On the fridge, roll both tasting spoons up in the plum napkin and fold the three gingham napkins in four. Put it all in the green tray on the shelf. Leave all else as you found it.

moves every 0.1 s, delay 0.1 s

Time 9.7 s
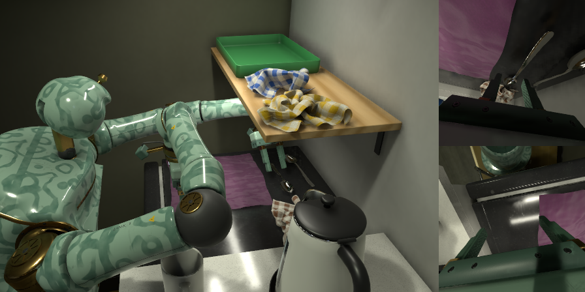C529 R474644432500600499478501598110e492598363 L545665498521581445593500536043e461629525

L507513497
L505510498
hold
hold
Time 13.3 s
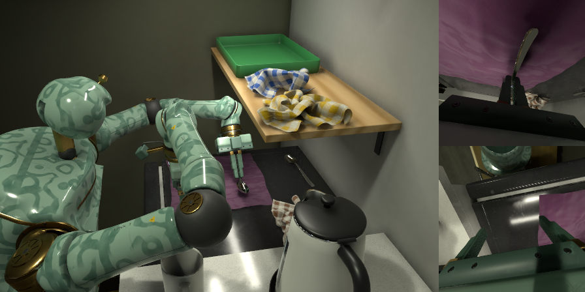C529 R475644432500600499478501598110e493598363 L512668492514581442597500523006e438633549

hold
hold
hold
L500499500500500500510
L500499500500500500504
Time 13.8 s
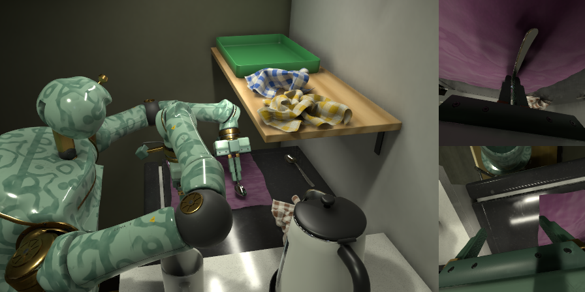C529 R474644432500600499478501598110e493598363 L511669492513581442597500523006e438634550

L499500499500500500507
L499500499
hold
hold
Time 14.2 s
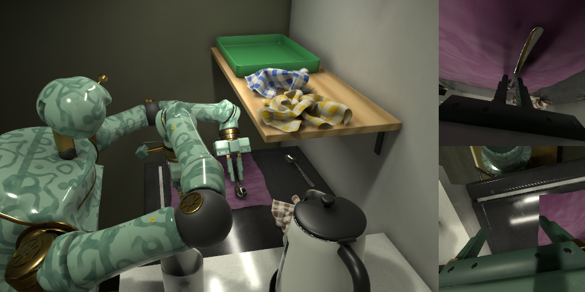C529 R474644432500600499478501598110e493598363 L511669491513581442597500523017e438634550

L500499500500500500509
L500500500
L499500500
hold
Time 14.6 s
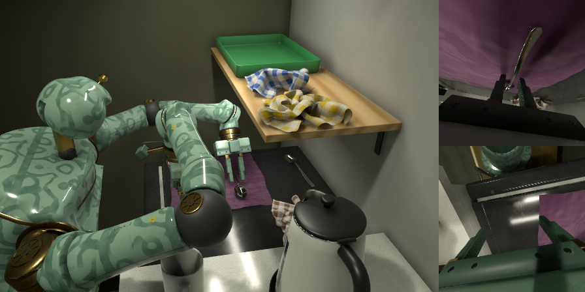C529 R474644432500600499478501598110e493598363 L511670491513581442597500523026e438634550

hold
hold
L500490501500500500503
L501482502500500500507
L504480504
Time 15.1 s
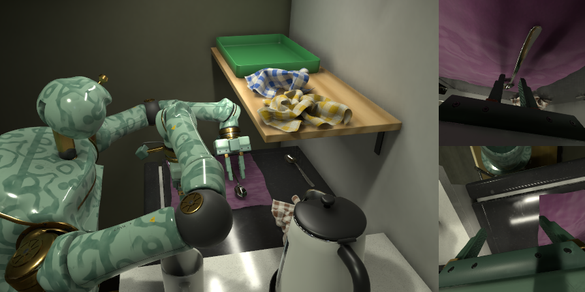C529 R474644432500600499478501598110e493598363 L511666492513581442597500523033e438632549

L507485505500499500500
L513492507500496499500
L518496508499493499504
L523498509498490499500
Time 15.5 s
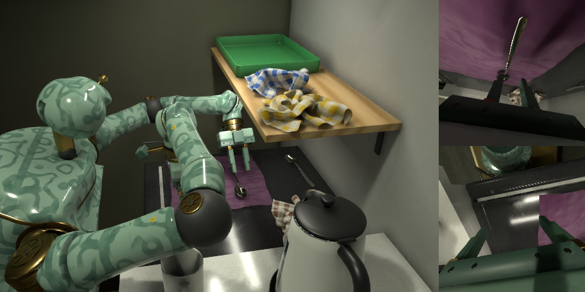C529 R474644432500600499478501598110e493598363 L517662495517580443596500528037e440631548

L528499510497487498500
L533499511497484498500e508499494
L536499513497482497504e509499493
L538499513497482497500e511500491
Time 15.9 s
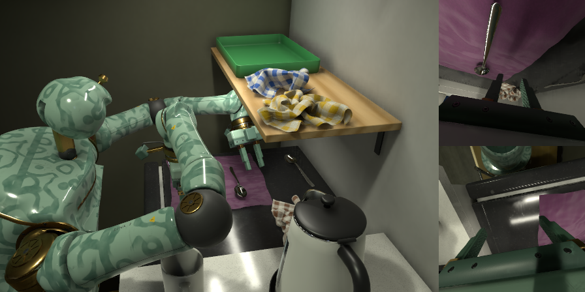C529 R475644432500600499478501598110e492598363 L530662499531577444588499548041e444631545

L539499513496482497500e513501489
L539500512496483498500
L538499512497484498504
L535500511498487498500
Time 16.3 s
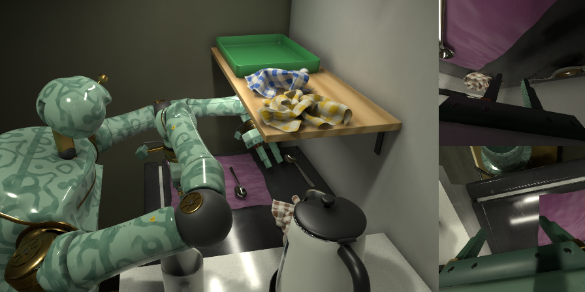C529 R475644432500600499478501598110e492598363 L547662504545574449574500567045e451631539

L533500510499490498500
L529502507499493498500
L525505504
L521511500
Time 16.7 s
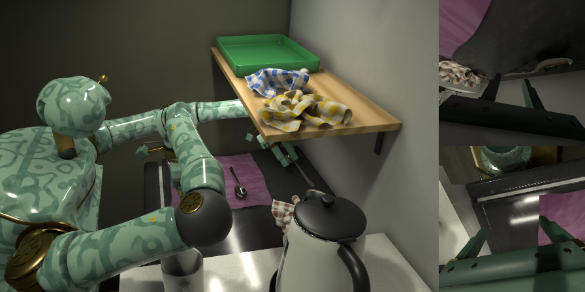C529 R474644432500600499478501598110e492598363 L559663508551572453567500574045e459631529

L518516497
L513515496
L509511496
L504505498
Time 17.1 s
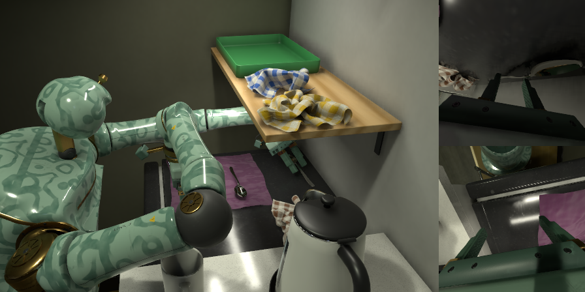C529 R475644432500600499478501598110e492598363 L565669506552572453567500574045e465632518

hold
hold
L499500500500500500492
hold
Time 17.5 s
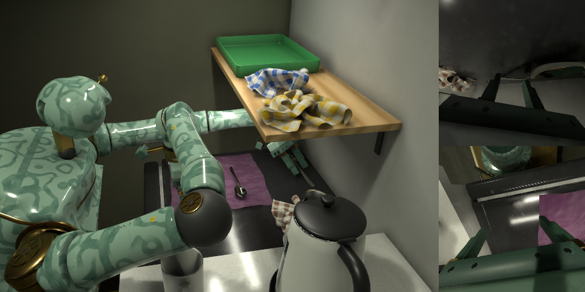C529 R474644432500600499478501598110e492598363 L565670506552572453567500574041e466632517

hold
L499499500
L499499500500500500491
hold
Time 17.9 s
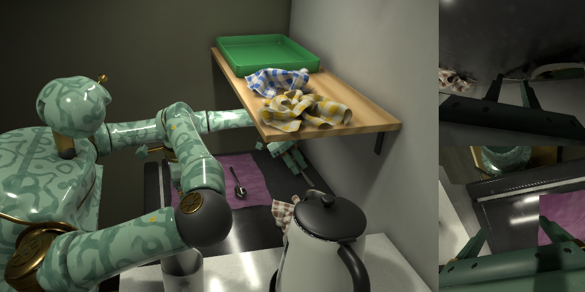C529 R474644432500600499478501598110e492598363 L565670506552572453567500574028e466632517

L499499499500500500490
hold
L498500500
hold
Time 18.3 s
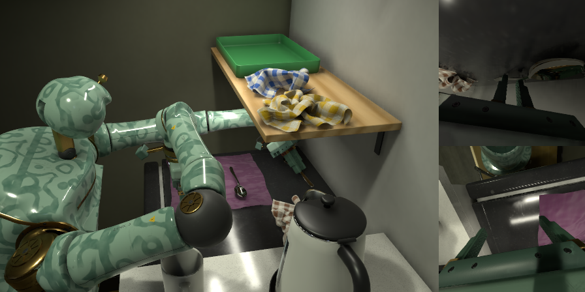C529 R475644432500600499478501598110e492598363 L565670506552572453567500574018e465632518

L499500500500500500492
hold
L500501500500500500497
hold
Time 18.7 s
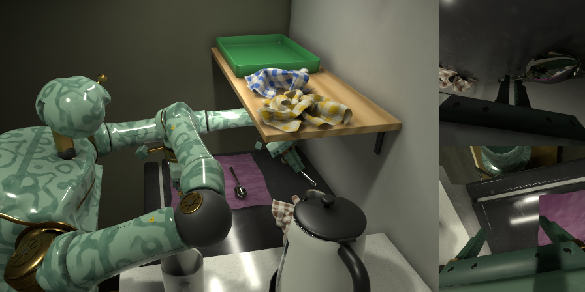C529 R474644432500600499478501598110e492598363 L565670506552572453567500574006e465632518

L499500500500500500504
L499499499500500500494
L499499500
hold
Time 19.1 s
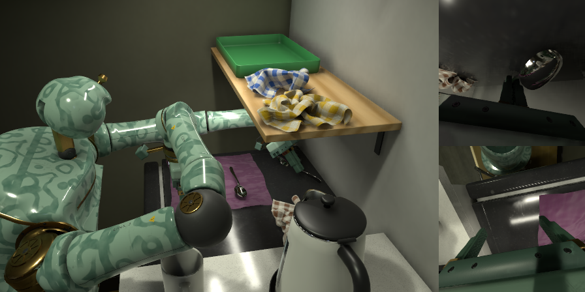C529 R474644432500600499478501598110e492598363 L565670506552572453567500574002e465633518

L499499500
hold
hold
hold
L496492499
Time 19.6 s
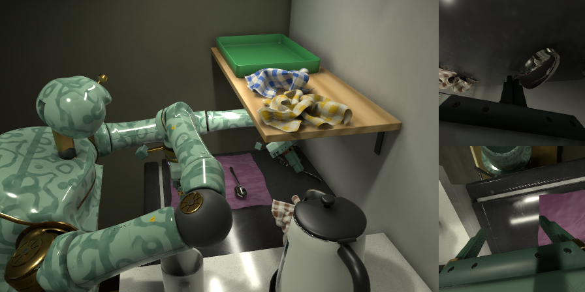C529 R474644432500600499478501598110e492598363 L565670506552572453567500574002e465633519

L492485498
L487481497
L483482496e483494527
L480488496500502500500
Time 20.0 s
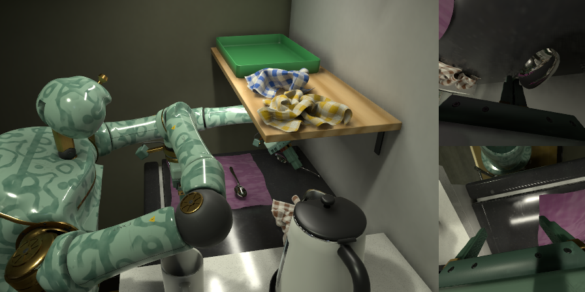C529 R474644432500600499478501598110e493598363 L561665505552572454567500574002e460631528

L477493496500503500500
L474496496500505500500
L473496497500508500500
L472497497500510500500
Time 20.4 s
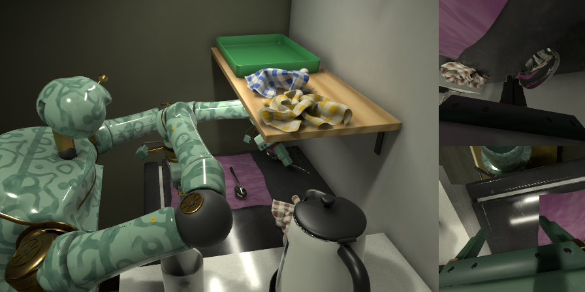C529 R474644432500600499478501598110e493598363 L551662504550572451570500571002e452632538

L469498497500512500500
L467498497500514500500
L465497497500515501500e484500513
L462498498500517501500e484499513
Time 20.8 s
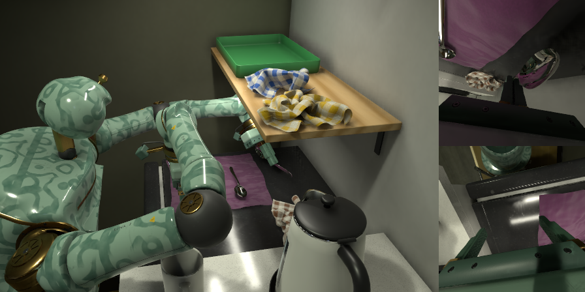C529 R474644432500600499478501598110e493598363 L539661503541572444581499558002e445633544

L461498498500519500500
L463500499500519500500
L466499499500517500500
L472499499500514500500
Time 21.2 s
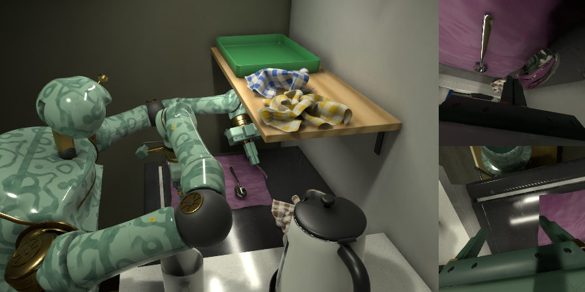C529 R475644432500600499478501598110e493598363 L523661502526572435593499536002e438634549

L480499499500510500500
L490499500500506501500
L496499500
hold
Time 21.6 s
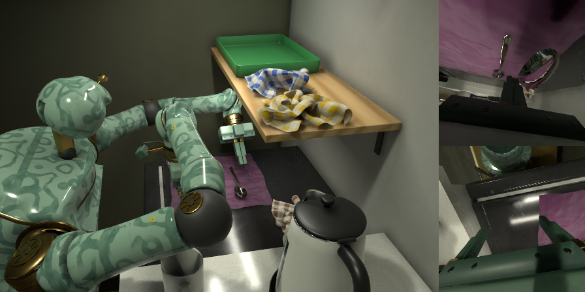C529 R474644432500600499478501598110e492598363 L516661502517572433597500525002e437634550

hold
L498499499500497499500
L496500498499494499500
L493502498499492500500
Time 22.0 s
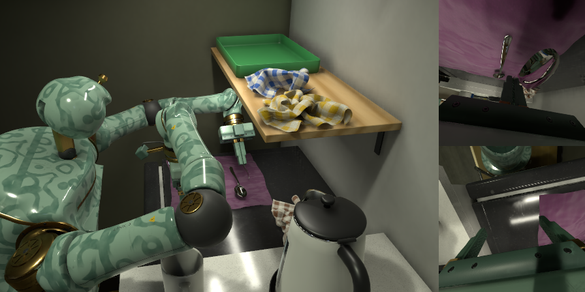C529 R475644432500600499478501598110e493598363 L516661502519572433596499527002e435634551

L491503499500491500500
L490504498500492500500
L490505498500495500500
L492506498
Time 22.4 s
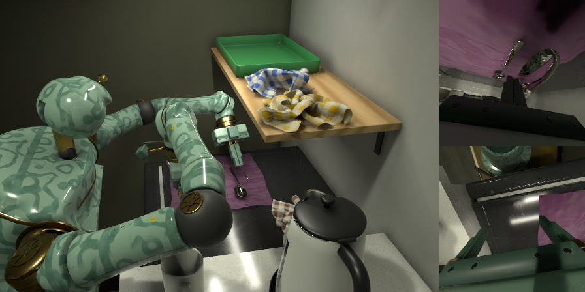C529 R474644432500600499478501598110e492598363 L512663501527572436592500538002e429635555

L493506498
L494505498500500500500
L495504499
hold
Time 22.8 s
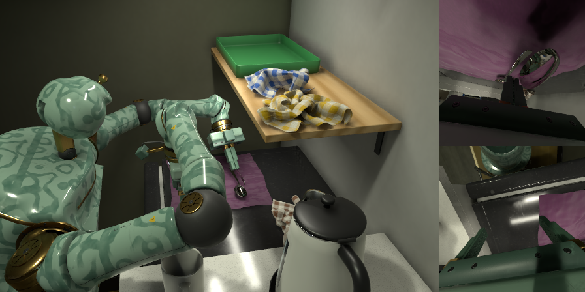C529 R474644432500600499478501598110e493598363 L510665501527572436592500539002e426636555

hold
hold
L500499500500500500510
L500499500500500500507
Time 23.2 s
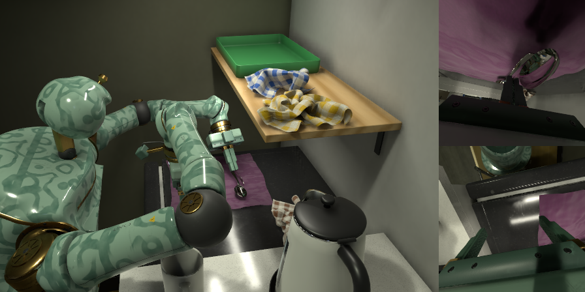C529 R474644432500600499478501598110e492598363 L510666501527572436592500539003e426636556

hold
hold
L499500500500500500508
hold
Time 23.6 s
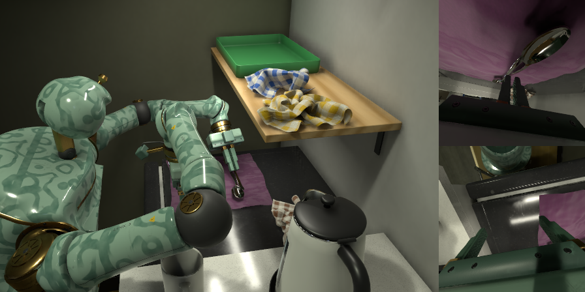C529 R474644432500600499478501598110e492598363 L510666501527572436592500539015e426636556

hold
hold
L499499499500500500507
hold
hold
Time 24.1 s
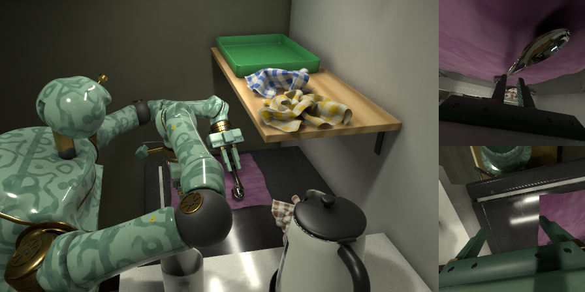C529 R474644432500600499478501598110e492598363 L509666501527572436592500539022e426636556

hold
L500496501500500500506
L499491502
L499487502500500500506
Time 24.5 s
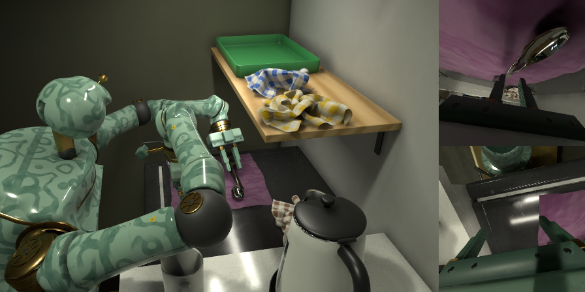C529 R475644432500600499478501598110e493598363 L510664501527572436592500539028e426636556

L499486502
L499489501
hold
hold
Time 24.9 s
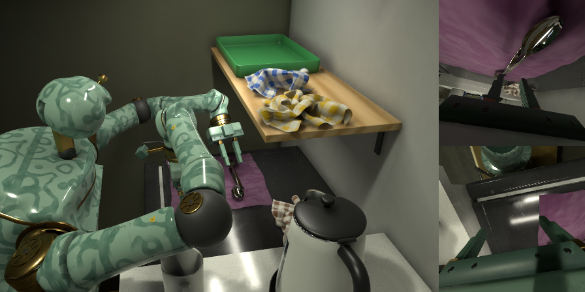C529 R474644432500600499478501598110e492598363 L509660502527572436592500539034e426634556

hold
R500500500 Le500496500
L499501500
R499501500e500499499 Le498494499
Re499497499 Le498493497
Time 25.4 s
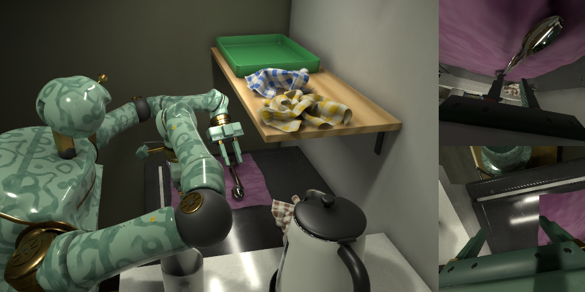C529 R475644432500600499478501598110e492598363 L509661502527572436592500539034e426633556

Re497494498 L500499499e498490496
Re497493498 Le498490496
Re496492498 Le497489495
Re496491497 Le497487494
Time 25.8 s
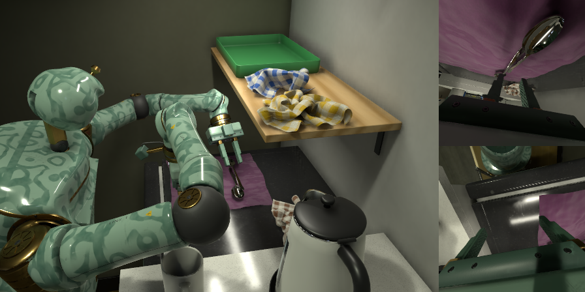C529 R474645433500600499478501598110e491595362 L509661502527572436592500539034e425629554

R500500499e495490497 Le497486494
Re495490498 Le497487494
Re495490498 Le498487494
Re495491499 Le498487494
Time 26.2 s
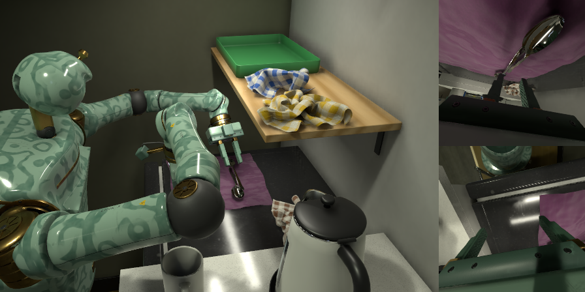C529 R475645432500600499478501598110e489591361 L509661502527572436592500539034e424623551

Re495491499 L500499500e498488494
Re496492499 Le499489494
R500499500e496493499 L500499500e499491495
Re497494500 Le498493496
